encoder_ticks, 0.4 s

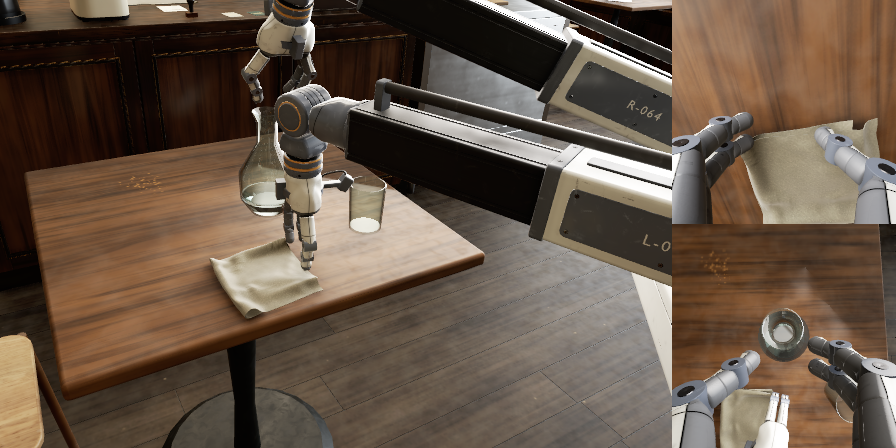R joints -2 108 253 -17 -91 132, 762 -220 985, 29 -28 -91, -68 -73 1, 45, tips 0 -32 145, 12 30 147, -12 31 146. L joints -22 91 239 2 -88 -37, 670 -92 766, 3 -6 -100, -52 85 -7, 57, tips 0 38 146, 12 -36 147, -12 -37 147. Torso joints 490. Camera 420 653 1269, 22 -84 -50, -96 -27 4
2028,3279,253,1856,1016,3547,45,0,-32,145,12,30,147,-12,31,146,1797,3083,239,2075,1048,1631,57,0,38,146,12,-36,147,-12,-37,147,490

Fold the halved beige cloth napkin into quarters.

2028,3279,252,1856,1016,3547,45,0,-31,145,12,30,147,-12,30,146,1813,3098,220,2074,1035,1662,20,0,17,146,12,-17,147,-12,-17,147,491
